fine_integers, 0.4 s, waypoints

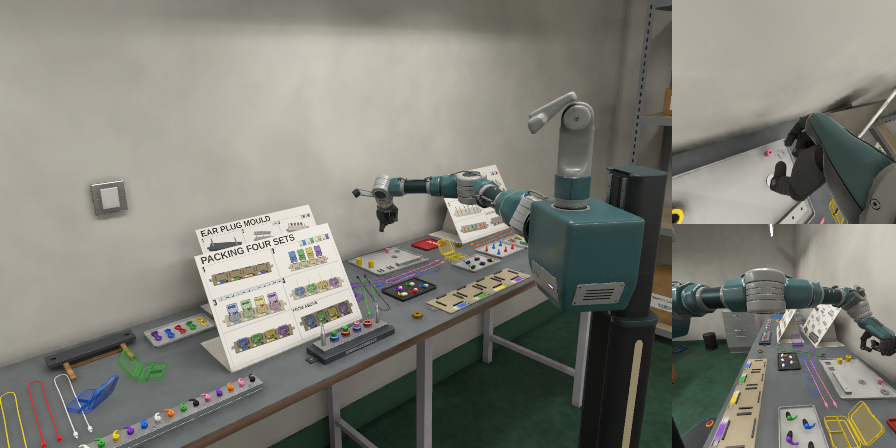R 392 -773 107, 1 0 -100, -26 -97 -1, 14, tips 18 26 107, 17 67 107, 7 44 74, -10 40 66, -21 39 60. Base. Camera 595 1065 668, -1 -96 -27, -100 2 -5
39176,-77287,10674,-31101,4049,-98,1417,1752,2628,10675,1745,6724,10747,665,4366,7384,-1021,4009,6610,-2103,3881,5959,0,0,0

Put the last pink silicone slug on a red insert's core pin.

39253,-77164,10814,-31122,4041,-89,1438,1754,2540,10682,1763,6790,10754,666,4366,7394,-1032,3995,6509,-2097,3916,5925,-2278,-3321,5
